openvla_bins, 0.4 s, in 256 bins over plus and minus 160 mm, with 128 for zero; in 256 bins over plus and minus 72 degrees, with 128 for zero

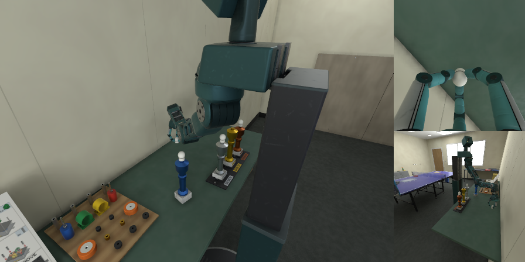R -133 53 1237, -1 89 46, -3 46 -89, 22, tips 0 -19 152, 18 10 151, -17 10 151. Base. Camera 697, 1 -88 -47

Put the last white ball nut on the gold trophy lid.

147 86 103 130 132 129 13 128 128 128 128 128 128 128 128 128 128 128 128
